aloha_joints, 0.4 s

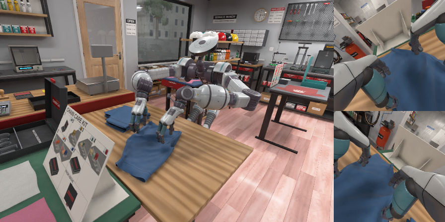R joints 122 19 -82 71 64 -64 40, 964 51 84, -1 5 -100, 96 28 0, 76, tips 21 10 153, 30 107 155, 6 106 155. L joints 117 43 -75 85 58 -70 47, 940 223 79, 0 -5 -100, -100 -5 0, 77, tips 21 -10 153, 30 -107 155, 6 -107 154. Torso joints 284. Base. Camera 1593 696 572, -74 -54 -39, -60 80 5
[2.044, 0.744, -1.314, 1.484, 1.019, -1.222, 0.828, 0.65, 0.021, -0.010, 0.153, 0.030, -0.107, 0.155, 0.006, -0.107, 0.154, 2.134, 0.337, -1.431, 1.247, 1.118, -1.114, 0.699, 0.64, 0.021, 0.010, 0.153, 0.030, 0.107, 0.155, 0.006, 0.106, 0.155, 0.284, 0.000, 0.000, 0.000]

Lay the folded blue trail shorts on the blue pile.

[2.000, 0.743, -1.315, 1.484, 0.981, -1.189, 0.854, 0.65, 0.022, -0.009, 0.153, 0.030, -0.107, 0.155, 0.006, -0.107, 0.154, 2.098, 0.339, -1.443, 1.248, 1.088, -1.079, 0.711, 0.64, 0.021, 0.010, 0.153, 0.030, 0.106, 0.155, 0.006, 0.107, 0.155, 0.284, 0.000, 0.000, 0.000]
